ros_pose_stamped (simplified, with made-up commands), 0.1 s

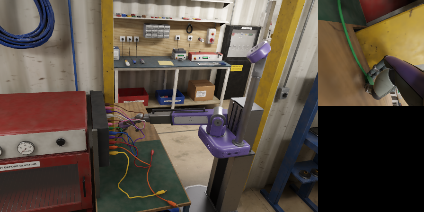R 721 -395 16, 15 -51 -85, 99 7 13, 15, tips 14 31 121, 23 62 123, 6 62 123, -8 30 72, -16 30 63. Base. Camera 967 1343 1157, -28 -85 -45, -96 28 8
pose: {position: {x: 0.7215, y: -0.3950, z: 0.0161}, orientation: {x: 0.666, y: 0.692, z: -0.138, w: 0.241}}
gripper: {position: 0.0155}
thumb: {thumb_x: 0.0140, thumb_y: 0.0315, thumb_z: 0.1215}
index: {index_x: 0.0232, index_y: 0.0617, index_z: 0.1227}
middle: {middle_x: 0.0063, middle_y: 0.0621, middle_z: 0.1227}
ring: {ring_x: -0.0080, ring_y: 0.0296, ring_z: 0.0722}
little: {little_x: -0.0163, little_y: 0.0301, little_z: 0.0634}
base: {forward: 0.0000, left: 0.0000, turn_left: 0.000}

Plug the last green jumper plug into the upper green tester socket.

pose: {position: {x: 0.7213, y: -0.3950, z: 0.0160}, orientation: {x: 0.667, y: 0.692, z: -0.138, w: 0.241}}
gripper: {position: 0.0003}
thumb: {thumb_x: 0.0170, thumb_y: 0.0513, thumb_z: 0.1139}
index: {index_x: 0.0217, index_y: 0.0514, index_z: 0.1202}
middle: {middle_x: 0.0056, middle_y: 0.0518, middle_z: 0.1183}
ring: {ring_x: -0.0079, ring_y: 0.0281, ring_z: 0.0666}
little: {little_x: -0.0162, little_y: 0.0297, little_z: 0.0596}
